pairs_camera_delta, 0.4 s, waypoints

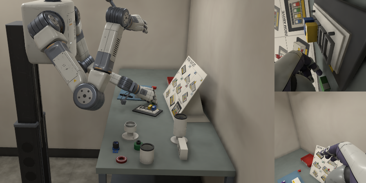R -33 -273 1351, -21 33 92, 85 -41 33, 96, tips 15 -12 123, 21 106 124, 4 106 125, -13 107 122, -28 104 102. L 89 64 1823, 38 39 84, -86 -19 48, 23, tips 15 -21 124, 15 -74 125, 6 -43 74, -10 -40 66, -21 -39 60. Base. Camera 700, 2 -94 -34

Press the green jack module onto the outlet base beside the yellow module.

R: position x=+1 y=+0 z=+0 | L: position x=+2 y=+2 z=+3 rotation rx=+0.0 ry=-0.4 rz=-0.1 grip=-8 thumb thumb_x=+1 thumb_y=-8 thumb_z=-2 index index_x=+1 index_y=+6 index_z=-1 middle middle_x=+0 middle_y=+0 middle_z=-2 ring ring_x=+0 ring_y=+0 ring_z=+0 little little_x=+0 little_y=-1 little_z=-1 | base forward=+0 left=-1 turn_left=+0.0
